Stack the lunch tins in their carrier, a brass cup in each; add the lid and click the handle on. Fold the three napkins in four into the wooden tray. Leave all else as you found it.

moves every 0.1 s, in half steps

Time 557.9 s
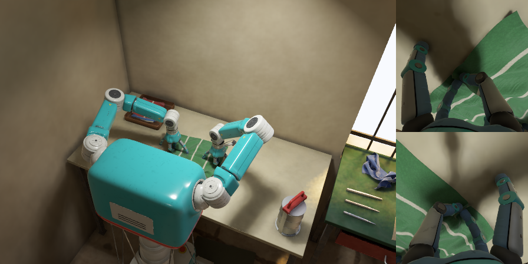C545 R526862561500600500463500407000t500492621i575500621m500504618r424500622e564762520 L469862585500600500538500593000t500503621i575500622m500492620r422500621e401787593

Lr502500501
Lr503500501
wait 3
R501496496 L498496500500500500500
R501488496500500498500 L498488500
R500476498502500499500 L500474500502500499500
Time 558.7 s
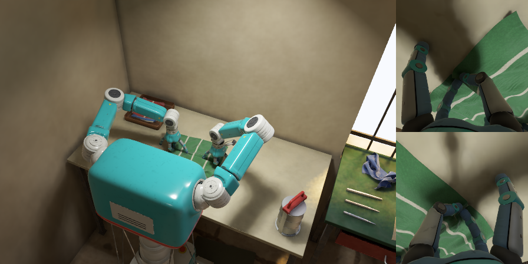C545 R526860561501600500463500407000t500492621i575500621m500504619r424500622e564761519 L469860585500600500538500593000t500503621i575500622m500492620r424500621e400787593

R500464500504500499500 L499464498504500499500
R499460498504500499500 L499460498504498499500
R499458498502500499500 L500458498
R500458498502500499500 L500458500503500497500
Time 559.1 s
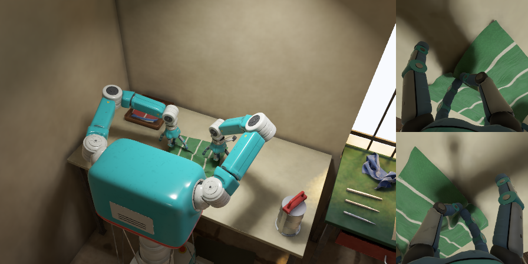C545 R526852561501600503463503407000t500492621i575500621m500504619r424500622e565756516 L469852585501600503537497593000t500503621i575500622m500492620r424500621e399782593

R500458498505500497500 L498458500505500497500
R500458500 L498456500504500499500
R500456502504500499500 L500458502504500499500
R499458504504500499500 L499460506504500499500
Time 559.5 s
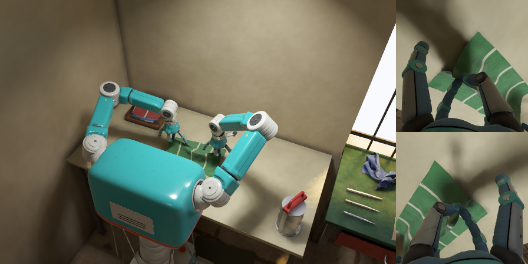C545 R526843562503600506463507407000t500492621i575500621m500504619r424500622e565750513 L469843586503600506537493593000t500503621i575500622m500492620r424500621e397777593

R499458504505500497500 L499458506505500497500
R501460506507500497500 L500458508507502497500
R502460509507502497500 L502460511507502497500
R502462511507502497500 L502462511507500497500
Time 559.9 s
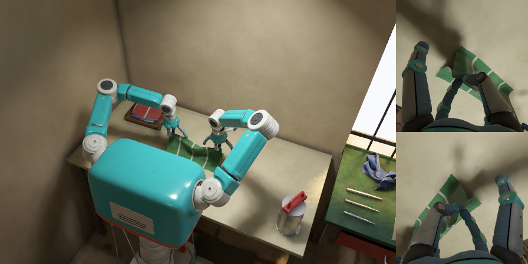C545 R527835564505599511462512408000t500492621i575500621m500504619r424500622e565746510 L469835588505599511537488592000t500503621i575500622m500492620r424500621e396772592

R499460512507500497500 L502460511507500497500
R500460510507500497500 L502460511507502497500
R502460511507502496500e490478489 L501460513507502497500
R503462513507502496500e490478491 L501462515507500497500
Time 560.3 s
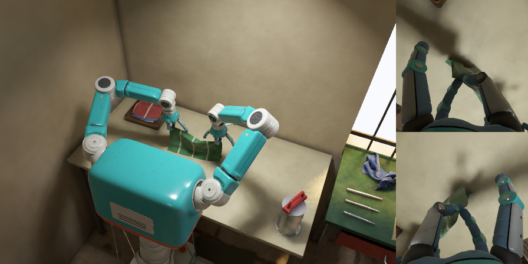C545 R527827567508598516462518409000t500492621i575500621m500504619r424500622e564742507 L470827591507599516538483591000t500503621i575500622m500492620r424500621e395768591

R502464517507500497500 L504464519507500496500
R505468522511500496500 L507468522511502496500
R509474525514502495500 L510476527514502495500
R512480529514502495500 L512482529514502495500
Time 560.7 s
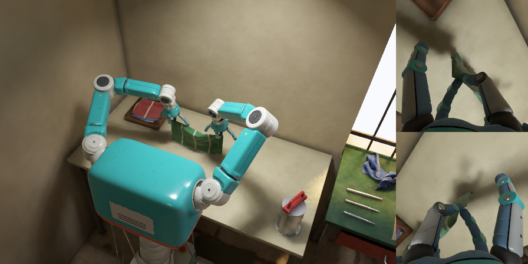C545 R529821572511597524462526411000t500492621i575500621m500504619r424500622e563739506 L472821597511597523538474589000t500503621i575500622m500492620r424500621e394765591

R512486529514502495500 L513486532516500493500
R512490527514502495500 L514488528514500495500
R511490523512500494500 L511490525512502494500
R508492518509500496500 L506492518509502496500
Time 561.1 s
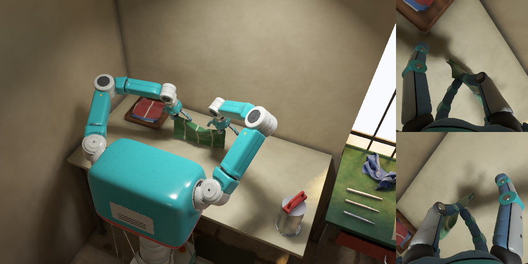C545 R532819578515594532463535414000t500492621i575500621m500504619r424500622e562738506 L474819604515594532537465586000t500503621i575500622m500492620r424500621e395765590

R504494511507500497500 L504494511507500497500
R501496504 L503496505
hold
hold
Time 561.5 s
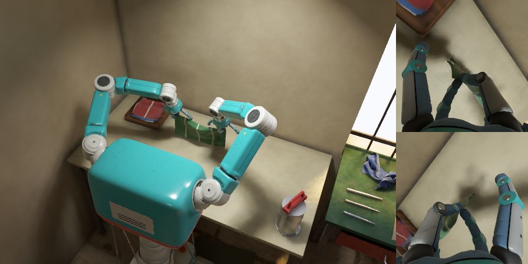C545 R532819580515593534463537415000t500492621i575500621m500504619r424500622e561738507 L475819605515593534537463585000t500503621i575500622m500492620r424500621e395765591

hold
hold
hold
hold
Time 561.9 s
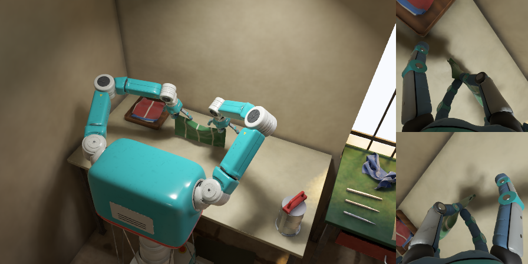C545 R532819580515593534463537415000t500492621i575500621m500504619r424500622e561738507 L475819605515593534537463585000t500503621i575500622m500492620r424500621e395765591

hold
hold
hold
hold
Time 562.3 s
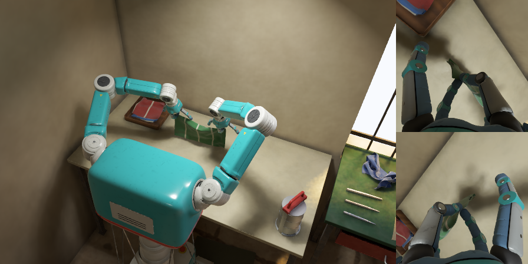C545 R532819580515593534463537415000t500492621i575500621m500504619r424500622e561738507 L475819605515593534537463585000t500503621i575500622m500492620r424500621e395765591

hold
hold
hold
hold
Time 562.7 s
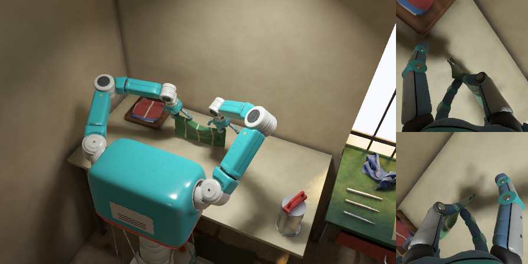C545 R532819580515593534463537415000t500492621i575500621m500504619r424500622e561738507 L475819605515593534537463585000t500503621i575500622m500492620r424500621e395765591

hold
hold
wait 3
R501502502502500499500 L501500502502500499500
R503506507505500497500 L503506505504500499500
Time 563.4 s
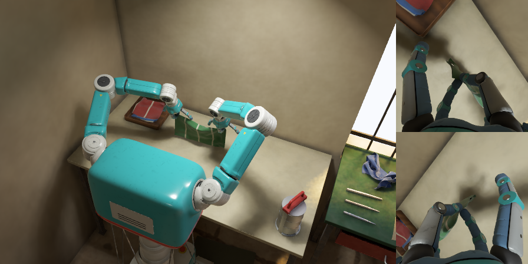C545 R532819580516592535463538415000t500492621i575500621m500504619r424500622e561739507 L475819606516592535537462585000t500503621i575500622m500492620r424500621e395765591

R504512511507500497500 L504512509506500499500
R505514514509500498500 L505514514509500498500e504504501
R509518514509502496500 L507518514509500496500e504504501
R507520514509502496500 L507518512509502496500
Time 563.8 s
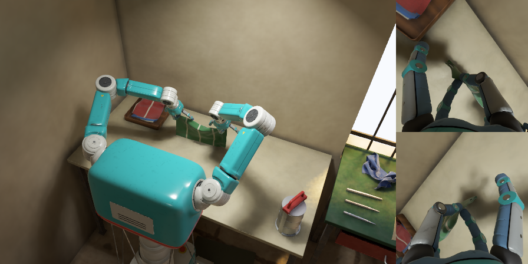C545 R534823584518590540463544418000t500492621i575500621m500504619r424500622e561740509 L477823609517590540536456582000t500503621i575500622m500492621r424500621e396766591

R504522509509500498500e491506512 L504522509507502496500
R501524504 L503526503505500497500
R499526498502500499500 L499528496
R497526493 L496526491
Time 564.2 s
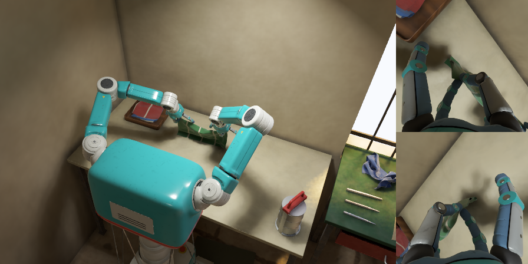C545 R534830584519588543464547419000t500492621i575500621m500504618r424500622e559742511 L477829609519588543536453581000t500503621i575500622m500492621r424500621e396769592

R495524486 L493522488
R492518482 L492518482
R489510475 L491510477
R488504473 L488506473
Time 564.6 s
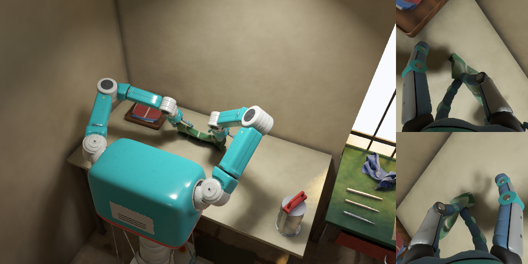C545 R532834580519588543464547419000t500492621i575500621m500504618r424500622e559743512 L475833605519588543536453581000t500503621i575500622m500492621r424500621e396771592

R488502471 L486502470
R486502470 L486502470
R486502470e495490495 L488502471
R486502472e495490497 L486502470
